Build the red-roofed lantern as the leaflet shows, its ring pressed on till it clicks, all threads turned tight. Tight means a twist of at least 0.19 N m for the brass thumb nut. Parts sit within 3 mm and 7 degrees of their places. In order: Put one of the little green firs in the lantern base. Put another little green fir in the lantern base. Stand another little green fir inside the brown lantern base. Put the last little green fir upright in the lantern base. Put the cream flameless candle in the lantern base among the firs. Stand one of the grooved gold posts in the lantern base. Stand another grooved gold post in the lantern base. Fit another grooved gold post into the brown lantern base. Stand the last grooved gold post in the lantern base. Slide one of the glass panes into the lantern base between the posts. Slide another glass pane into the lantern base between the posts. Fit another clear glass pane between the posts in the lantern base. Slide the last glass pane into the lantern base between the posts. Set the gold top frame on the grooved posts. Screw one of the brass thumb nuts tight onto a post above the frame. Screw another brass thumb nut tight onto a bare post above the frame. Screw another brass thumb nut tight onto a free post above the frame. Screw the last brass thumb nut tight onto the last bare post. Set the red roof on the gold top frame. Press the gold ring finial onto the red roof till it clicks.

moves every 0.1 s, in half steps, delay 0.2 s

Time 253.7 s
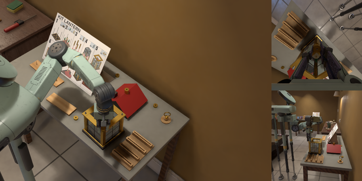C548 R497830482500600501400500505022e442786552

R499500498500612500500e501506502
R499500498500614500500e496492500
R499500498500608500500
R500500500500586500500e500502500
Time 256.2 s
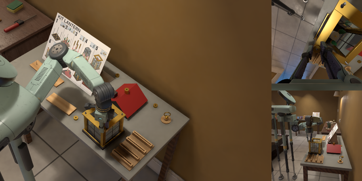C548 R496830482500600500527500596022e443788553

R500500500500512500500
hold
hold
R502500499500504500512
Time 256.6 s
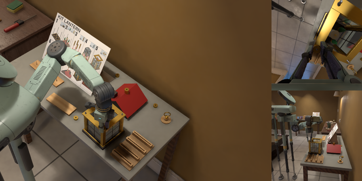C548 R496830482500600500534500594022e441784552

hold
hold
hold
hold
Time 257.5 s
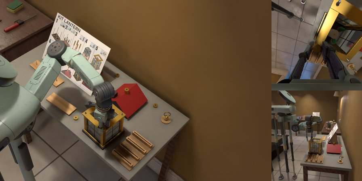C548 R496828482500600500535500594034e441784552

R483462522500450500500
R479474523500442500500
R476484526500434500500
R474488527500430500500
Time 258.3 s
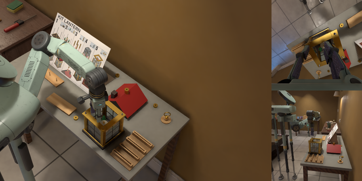C548 R488817491501600500460500592046e425772553

R475498529500430500500e452494504
R474498527500430500500e460506507
R474500527500430500500e454498503
R475500529500428500500e456500502
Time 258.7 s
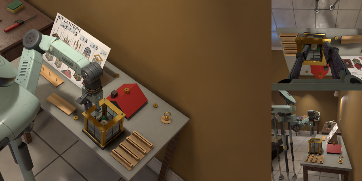C548 R483817497500600500421500561046e415771554

R474500527500428500500e458506503
R474502527500430500500e454500498
R473500530501428502500e447486490
R473500530501428502500e456502498
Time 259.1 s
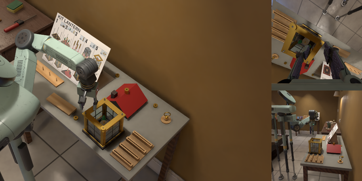C548 R478817503500600500401500514046e406772555

R475500529500428500500e458504497
R475506529500430500500
R474506527500428500500e451496491
R474510527500428500500e458510497
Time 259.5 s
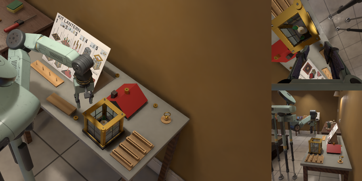C548 R472817509500600500407500464046e397771554

R475516529500428500500e454506492
R475522529500430500500e457510493
R474530527500430500500e460520496
R474542527500430500500e459518494
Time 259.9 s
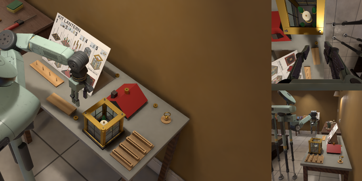C548 R467820515500600500436500423046e387772552

R477558524500438500500e459506488
R480572521500448500500e465512492
R483594517500458500500e479552512
R487616516500464500500e491570521
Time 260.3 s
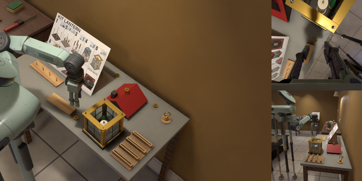C548 R462829520500600500477500403046e378774551

R489614511500470500500
R492596507502476499500
R495568504502486499500
R499544503
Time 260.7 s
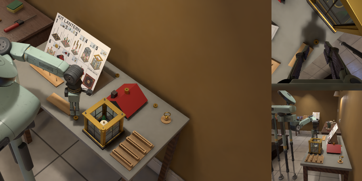C548 R459852523500600499503499400046e375785554

R500520500
hold
R500498500500500500500
hold
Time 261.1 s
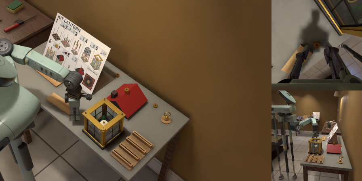C548 R459860523500600500506500400046e375789555

hold
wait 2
R498512501500500500488
R498524501
R498534501
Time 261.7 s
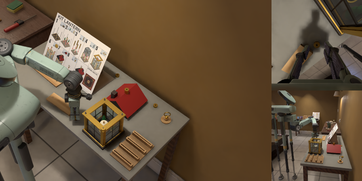C548 R459860523500600500507500400046e375788555

R500536500
R500530500
R500520500
hold
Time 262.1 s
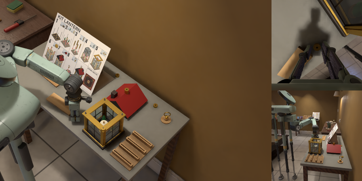C548 R459867523500600500506500400034e375791555

R500504500
R500500500
R500500500500500500485
hold
hold
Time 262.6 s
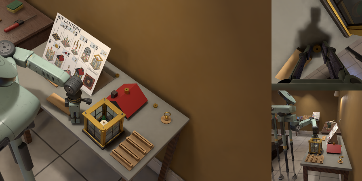C548 R459869523500600500507500400034e376792556

hold
hold
hold
R500500500500500500496
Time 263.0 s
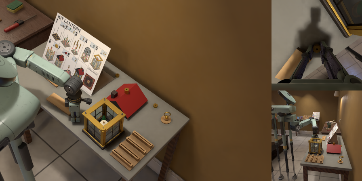C548 R459869523500600500507500400023e376792556

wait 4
R500480500500498500500
R502456499
R506422498500494500500
R512394498500488500500
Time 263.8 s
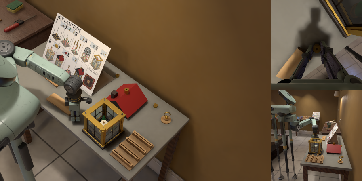C548 R459866523500600500507500400022e375792556

R516376496498484501500
R519370493498482501500
R524376491498478501500e528462496
R532384490500470500500e544470502
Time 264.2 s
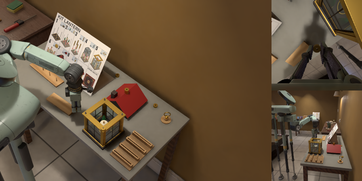C548 R461844523500600500516500401022e375782553

R544408487500456500500e564478510
R557430482501442502500e575472510
R567456479498434501500e583480511
R569476480500432500500e585490510
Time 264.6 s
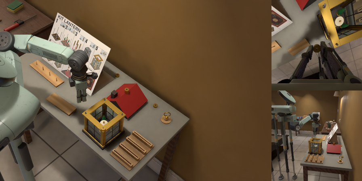C548 R468822520500600500540500408022e383774553

R571490479500430500500e583496509
R570496477500428500500e584502506
R572498476501426497500e579494499
R571500479501430497500e575500499
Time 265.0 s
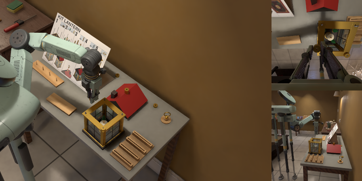C548 R483818516499600499578500438022e400772554

R571500479499428498500e578506498
R571502479499428498500e577508494
R571502479500428500500e571496485
R569502478502430499500e571502483
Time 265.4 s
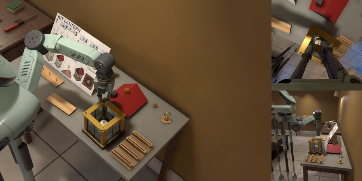C548 R497818511500600499599500484022e417772554

R565506479502434499500e564500482
R561512481499440498500e552494480
R548516486499450498500e538488481
R536522488499462498500e529494487
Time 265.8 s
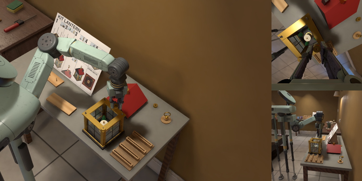C548 R511819507499600500595501532022e432772551

R521528494501478497500e516502496
R510528498499490498500
R502518499
R500506500500500500500
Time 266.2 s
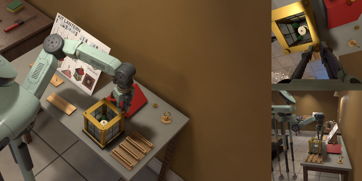C548 R518824505500600500585500553022e439771548

hold
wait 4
R500502500
R500504500
R500508500
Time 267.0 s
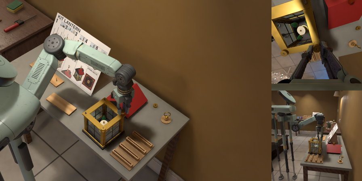C548 R518825505500600500584500553022e439771548

R498510501
R498512501
R500512500
R500510500
